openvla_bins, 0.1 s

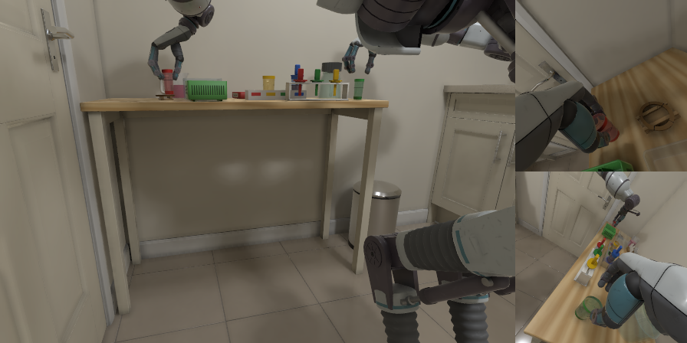R 439 -442 1242, -4 96 26, -98 2 -22, 52, tips 22 22 153, 30 94 155, 6 94 154. L -327 -352 1048, -3 97 26, 90 -9 44, 27, tips 22 -34 153, 30 -81 155, 6 -81 154. Camera 887, 0 -96 -28

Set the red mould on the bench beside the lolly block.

128 128 128 128 128 128 111 128 128 128 128 128 128 128 128 128 134 112 126 128 137 131 27 128 128 128 128 128 128 128 128 128
